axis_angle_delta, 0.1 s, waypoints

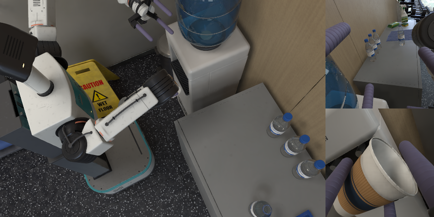R 523 -48 859, 100 -3 -8, -1 -96 29, 82. L 554 6 1255, 24 -97 -7, -97 -24 -1, 116. Camera 353 -619 2083, 6 37 -93, 89 -44 -12

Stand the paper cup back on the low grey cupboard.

right position: -0.2 -8.2 5.4; rotation: -0.77 0.11 -0.62 17.0; gripper: 8.2
left position: 0.0 0.0 0.0; rotation: 0.86 -0.43 0.27 0.1
